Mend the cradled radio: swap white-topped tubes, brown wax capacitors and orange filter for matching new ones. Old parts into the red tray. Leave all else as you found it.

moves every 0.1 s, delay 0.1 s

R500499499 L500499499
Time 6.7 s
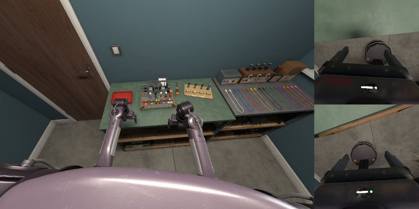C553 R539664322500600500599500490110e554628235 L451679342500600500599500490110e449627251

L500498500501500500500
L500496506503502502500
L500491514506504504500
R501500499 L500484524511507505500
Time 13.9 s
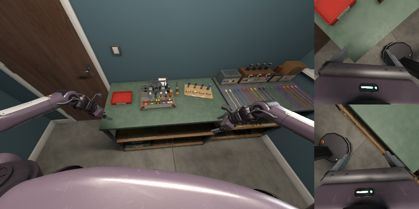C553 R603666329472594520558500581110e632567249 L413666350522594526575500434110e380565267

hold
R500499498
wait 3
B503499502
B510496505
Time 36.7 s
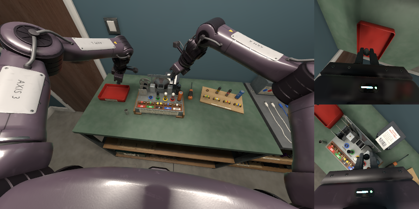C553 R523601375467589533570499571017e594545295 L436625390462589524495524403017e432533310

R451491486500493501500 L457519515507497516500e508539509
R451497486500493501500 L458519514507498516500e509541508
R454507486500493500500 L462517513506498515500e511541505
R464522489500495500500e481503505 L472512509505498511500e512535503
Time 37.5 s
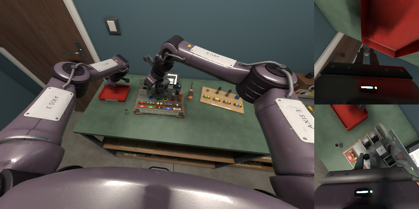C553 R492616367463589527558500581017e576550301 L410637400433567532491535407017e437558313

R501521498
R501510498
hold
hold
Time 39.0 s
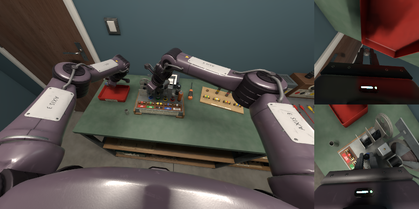C553 R492624367463589527558500581017e576556301 L411638399433568531491535407017e437558313

L502521498
R501502499 L502519498499501500500
R501506498 L501513497499501500510
R501507498 L501506497500500500509
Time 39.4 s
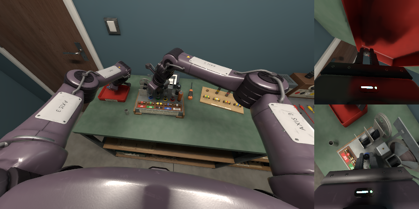C553 R493625367462588527558500582017e576556301 L411647400434568532490534406017e440565313

R501507499
R501507499
R501507498
R501508498
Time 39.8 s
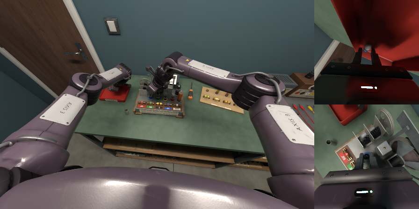C553 R493629367462588527558500582017e576558301 L411649400434568531490534406026e442567313

R501509499 L501496497
R501513498 L501489497
R501517498 L500481498
R501518498 L499470499
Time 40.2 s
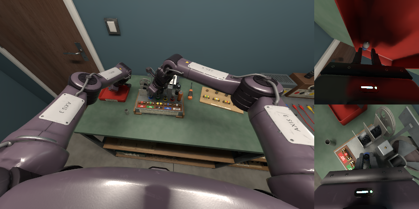C553 R492630368461588528558500582017e576559302 L411647400434568532490534407026e441566314

R501517498 L500463500
R502512498 L500468500
R502506498 L499478500
R501501498 L499488500
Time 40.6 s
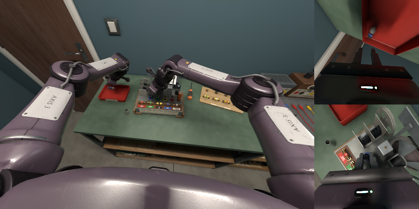C553 R492630369461588528558500582017e576560302 L411633400434568532490534407026e435556315

R501498498
R501497498
hold
hold
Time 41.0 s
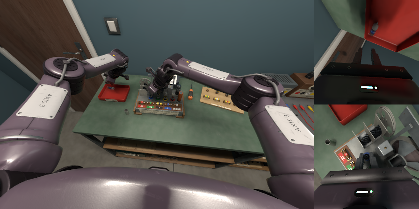C553 R493630367462588527558500582017e577559301 L411630400434568532490534406026e434554313

hold
R501499498500500500500 L501498497
hold
hold
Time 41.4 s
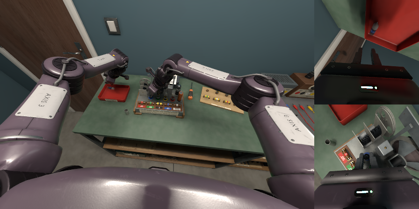C553 R493630367462588527558500582017e577559301 L411630399434568532490534406026e434553313

hold
R501499498500500500511
hold
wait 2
R501499499 L501499498500500500512
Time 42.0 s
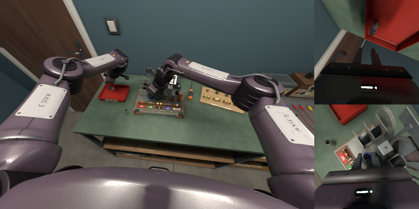C553 R493630367462588527558500582028e577559301 L411630400434568532490534406026e434554313

R502492499 L503499496500500499500
R502483499 L505500492499501498500
R504471499500501500500 L508500487498501495500
R507462499500501500503 L512502482497501492500
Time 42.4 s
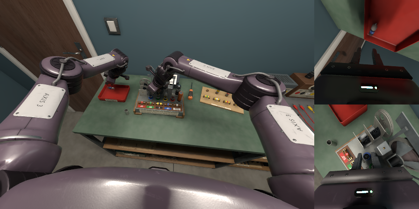C553 R493626367462588527558500582028e577558301 L412631398435569531490533406038e432553312

R518464501500502500500 L515502478496502491500
R531472504500504500500 L518502475495502489500
R542485507500505500500 L520503474494502488500
R549496508500505500503e527498491 L520503474494502488500
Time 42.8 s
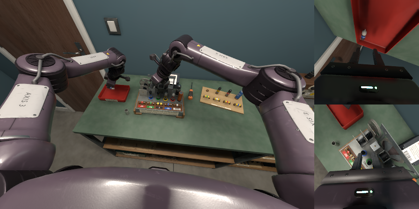C553 R501611369463588529561500579028e583551300 L419632390447580529492529405038e423549310

R551502508500506500500e526499489 L520504474495502488500
R551503508500506500500 L519504473495502488500e485494492
R550503507500506500500 L518504473494502488500e488493493
R551502508500506500500 L520501474494502488500e488497493
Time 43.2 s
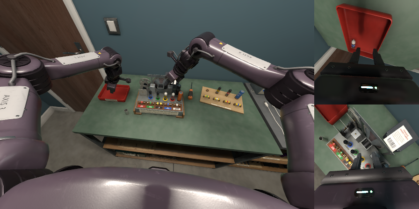C553 R522611373465588532568500574031e595550295 L427634378463590523493522403038e413546305

R552504507500506500500 L520503473494502488500e487502492
R551503508500506500500 L519503473495502488500
R551503508500506500500 L519503474495502488500
R550502508500506500500 L519502474494502488500
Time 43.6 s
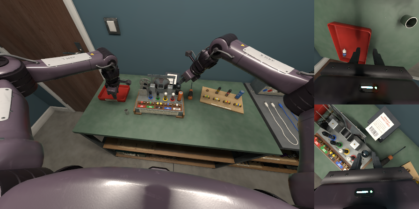C553 R545613377468588535574500567031e605551289 L436635367481597516494515401038e405546300

R550503508500506500500 L519502473494502488500e490499492
R551503508500507500500 L520502474495502488500e491496492
R551503508500507500500 L519502474494502488500e492500493
R551503508501506500500 L519502473494502488500
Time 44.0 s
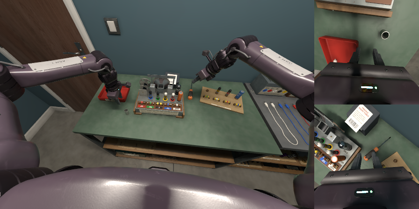C553 R568614381472588537580501559031e611552284 L444637356500600509493509401038e399546296

R550502508501506500500 L517501477495502489500
R550503507500506499500 L514501479496501491500
R549503508500506499500 L511500485497501493500
R549503508500506500500 L507500489498501495500
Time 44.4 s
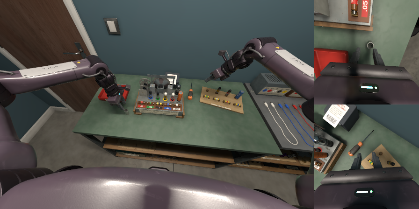C553 R590616386475588540586500552031e612552283 L452638346516599501491502400038e394548291

R549504508500506500500 L503500494
R547508507500506500500e473498522 L501500497
R537516505500505500500e471503520
R525524503501504499500e471515519
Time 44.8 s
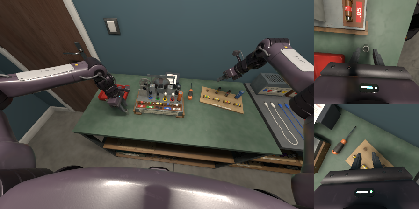C553 R612619390478588542590501544031e605551288 L454638343520598499490501400038e393549290

R512525500e480518512
R503521498e494512504
R500512496e498508502
Re497504501
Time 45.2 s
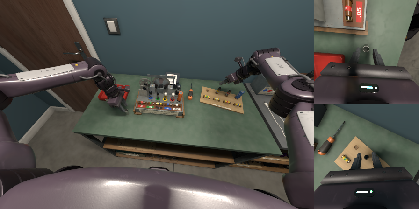C553 R619629391480588543591500541031e599556292 L454638343520598499490501400038e393549290

hold
hold
hold
hold
hold
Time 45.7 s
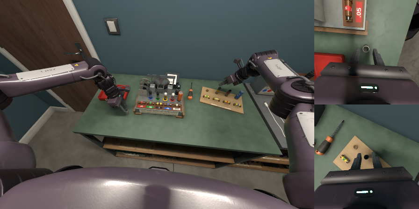C553 R620631391481588543591500541031e599557292 L454638343520598499490501400038e393549290

L499500500
hold
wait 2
L500504499499500499496
L501510500
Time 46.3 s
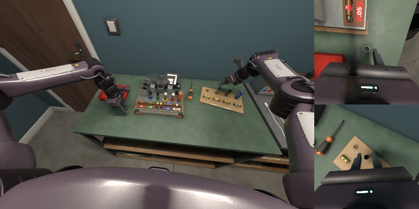C553 R620631391481588543591500541031e599557292 L454638344520598499490501400038e393549290

L501515500
L500518499
L499517498
L499512498
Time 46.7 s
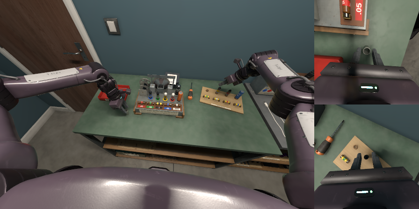C553 R620631391481588543591500541031e599557292 L454645344521598498490500400034e394551291

L500505499
hold
hold
L500499499500500500466
hold
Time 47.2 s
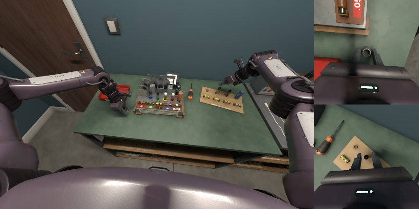C553 R620631391481588543591500541031e599557292 L454648344521598498490500400034e395553292

hold
hold
hold
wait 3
L500491499
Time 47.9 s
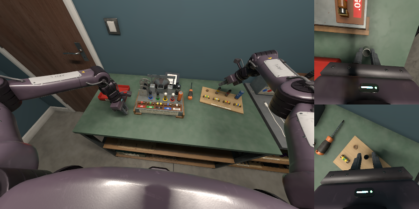C553 R620631391481588543591500541031e599557292 L454648344521598498490500400023e395553292

L500481499
L504469501
R499499496 L509460504e506482505
L516457509e514482512
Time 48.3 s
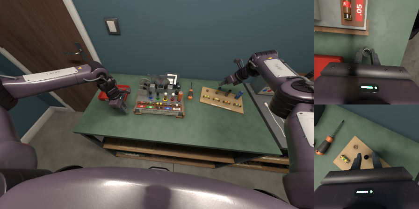C553 R620631391481588543591500541031e599557292 L455640344521598498490500400023e394550291

L524459513e522483518
L532466517e530477522
L537472520e536478524
L540475522e541478523
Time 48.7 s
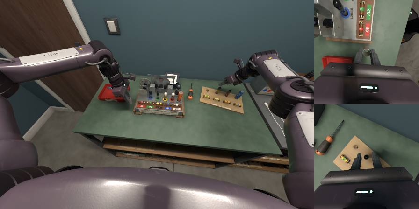C553 R620631391481588543591500541031e599557293 L465623350521598497490500400023e402541297

L540477522e543482521
L539477522e544488519
L537480520e546488516
L531487516e542488511
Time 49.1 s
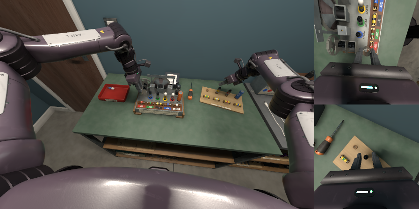C553 R620631391481588543591500541031e599557292 L482612361521598497490499400023e419533306

L522496511e531494507
L511505506e518504506
L503512502e509509505
L499510500
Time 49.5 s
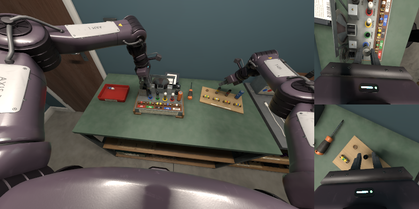C553 R619631391480588543591500541031e598557292 L493610366521598498490500400023e431530309

hold
hold
hold
hold
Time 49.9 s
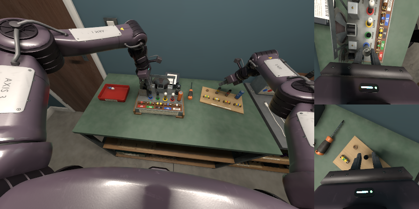C553 R620631391481588543591500541031e599557292 L493613367521598498490500400023e432531309

hold
L497499498
hold
hold
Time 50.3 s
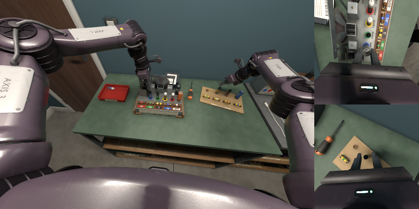C553 R620631391481588543591500541031e599557292 L493613367521598498490500400023e432531309

hold
L499504498500500499500
L498509498
L498512498
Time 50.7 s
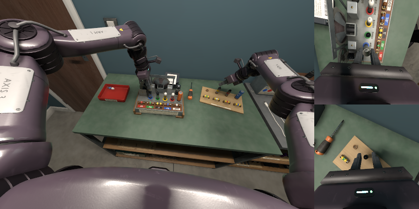C553 R620631391480588543591500541031e599557292 L493614366522598498490500400023e431531309

L498513499
L498515498
L499516498
L499517499
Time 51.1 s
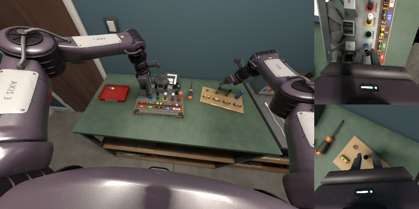C553 R620631391481588543591500541031e599557292 L493621366522598498490500400023e431535310

L499518499
L499517498
L499515499
L499512499
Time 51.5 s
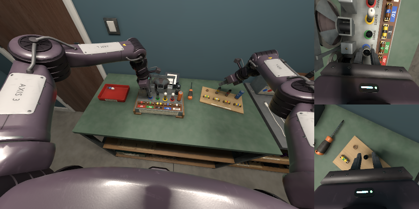C553 R620631391481588543591500541031e599557292 L493628366522598498490500400023e431539311

L499510498
L499509498
L499510498
L498513498
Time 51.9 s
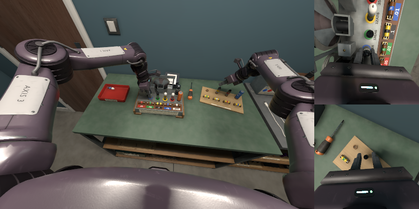C553 R620630391481588543591500541031e599557293 L493632367522598498490500400023e431541312

L498516498
L498516498499500500500
hold
L498507498
